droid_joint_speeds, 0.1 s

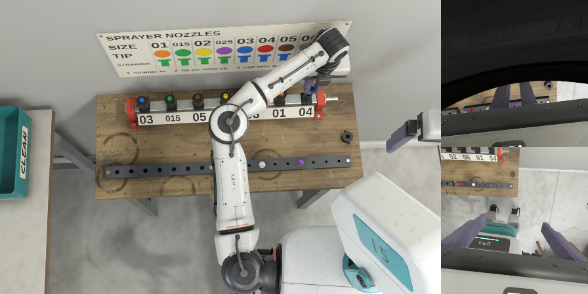R joints 152 22 -96 80 -34 115 -112, 300 -100 494, 0 0 -100, 0 -100 0, 128. L joints 99 13 -94 65 99 -92 58, 551 67 149, 0 0 -100, 11 -99 0, 18. Torso joints 386. Base. Camera 46 279 1399, 25 2 -97, 6 -100 -1

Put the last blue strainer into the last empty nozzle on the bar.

[0.00, 0.00, 0.00, 0.00, 0.00, 0.00, 0.00, 0.00, -0.07, -0.01, -0.02, -0.01, -0.05, 0.06, -0.01, 0.88, 0.000, 0.000, 0.000, 0.00]
